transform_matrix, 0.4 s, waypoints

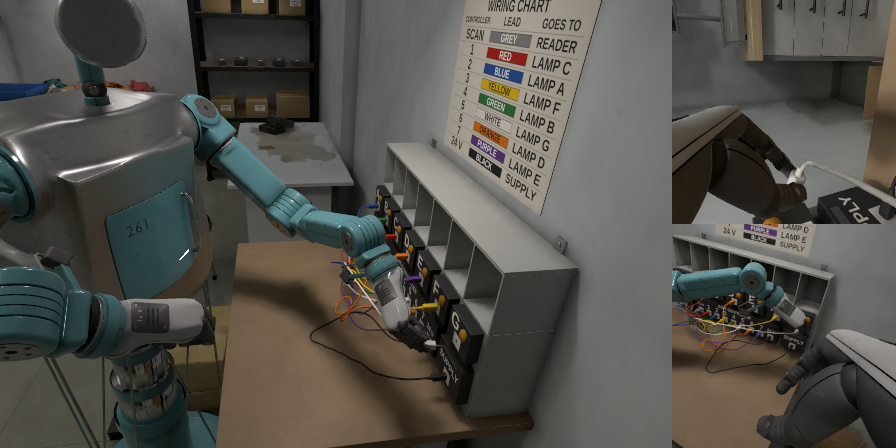R 359 -202 288, -23 46 -86, 83 56 8, 16, tips 16 25 125, 15 69 126, 7 44 74. L 651 54 169, 68 18 -71, -26 96 -1, 2, tips 16 -33 124, 17 -56 126, 7 -45 63. Base. Camera 691 -535 692, -31 83 -46, 93 36 3
right matrix: -0.516 0.825 -0.229 0.359 0.692 0.559 0.456 -0.202 0.505 0.077 -0.860 0.288; gripper: 0.016; thumb: 0.016 0.025 0.125; index: 0.015 0.069 0.126; middle: 0.007 0.044 0.074
left matrix: -0.686 -0.265 0.678 0.651 -0.194 0.964 0.180 0.054 -0.701 -0.008 -0.713 0.169; gripper: 0.002; thumb: 0.016 -0.033 0.124; index: 0.017 -0.056 0.126; middle: 0.007 -0.045 0.063
base: 0.000 0.000 0.000

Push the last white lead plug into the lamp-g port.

right matrix: -0.517 0.825 -0.229 0.359 0.692 0.559 0.457 -0.202 0.505 0.078 -0.860 0.288; thumb: 0.015 0.025 0.125; middle: 0.007 0.043 0.074
left matrix: -0.630 -0.490 0.602 0.667 -0.358 0.872 0.335 0.072 -0.689 -0.005 -0.725 0.161; gripper: 0.000; thumb: 0.020 -0.055 0.116; index: 0.020 -0.037 0.117
